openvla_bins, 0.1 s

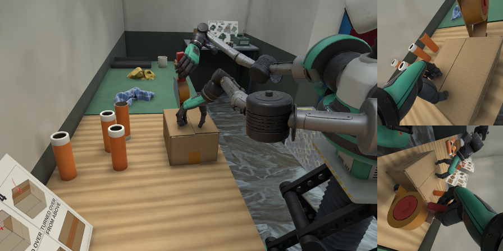R -32 -230 1138, -65 69 31, 20 55 -81, 16, tips 14 32 124, 20 62 125, 4 64 125, -12 55 119, -28 60 109. L 18 -9 983, -4 88 47, 92 22 -33, 48, tips 16 -19 124, 21 -80 125, 4 -84 125, -13 -85 122, -28 -88 109. Base. Camera 599, 4 -88 -47

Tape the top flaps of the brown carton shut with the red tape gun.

128 131 128 128 126 130 3 128 128 128 128 128 128 128 128 128 128 128 128 128 128 128 128 128 128 128 128 128 241 128 136 127 128 122 127 128 123 128 128 124 128 128 124 127 128 128 128
